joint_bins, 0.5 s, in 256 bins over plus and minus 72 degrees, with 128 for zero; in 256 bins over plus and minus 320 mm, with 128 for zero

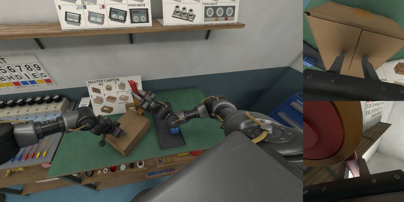R joints 47 45 -95 99 59 1 41, 615 -198 323, 80 48 36, -44 88 -20, 22. L joints 80 7 -110 87 -44 -15 101, 528 -46 119, 19 -38 -91, 90 44 0, 46. Torso joints 858. Base. Head -29 45. Camera 120 -40 756, 61 -34 -71, -49 -87 0

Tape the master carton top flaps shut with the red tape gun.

126 122 127 135 129 125 109 1 129 123 133 94 123 168 116 0 128 128 128 128 128 128
